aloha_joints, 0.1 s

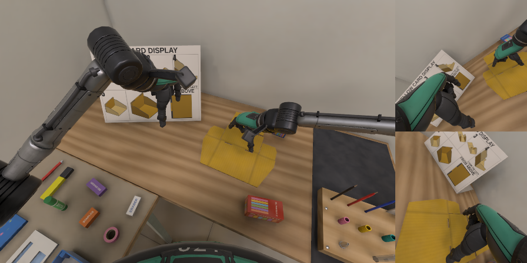R joints 82 57 -110 109 44 -35 46, 475 -153 72, 3 0 -100, 86 51 3, 72, tips 15 -12 123, 15 106 124, 6 44 75, -10 40 66, -21 39 60. L joints 42 32 -39 127 35 -98 37, 434 73 253, 1 0 -100, -95 32 -1, 59, tips 15 4 125, 15 -96 126, 6 -44 74, -10 -40 66, -22 -39 59. Torso joints 344. Base. Head 0 49. Camera 94 1 575, 63 0 -78, 0 -100 0
[0.740, 0.553, -0.676, 2.210, 0.616, -1.714, 0.650, 0.61, 0.015, 0.004, 0.125, 0.015, -0.096, 0.126, 0.006, -0.044, 0.074, -0.010, -0.040, 0.066, -0.022, -0.039, 0.059, 1.438, 0.993, -1.912, 1.907, 0.774, -0.603, 0.803, 0.75, 0.015, -0.012, 0.123, 0.015, 0.106, 0.124, 0.006, 0.044, 0.075, -0.010, 0.040, 0.066, -0.021, 0.039, 0.060, 0.344, 0.000, 0.000, 0.000, 0.001, 0.852]

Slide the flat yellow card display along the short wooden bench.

[0.558, 0.728, -0.588, 2.297, 0.716, -1.534, 0.507, 0.56, 0.015, 0.000, 0.124, 0.015, -0.092, 0.126, 0.006, -0.044, 0.075, -0.010, -0.040, 0.066, -0.021, -0.039, 0.059, 1.406, 0.980, -1.909, 1.884, 0.738, -0.587, 0.824, 0.75, 0.015, -0.012, 0.123, 0.015, 0.106, 0.124, 0.006, 0.043, 0.075, -0.010, 0.040, 0.066, -0.021, 0.039, 0.060, 0.344, 0.000, 0.000, 0.000, 0.001, 0.851]
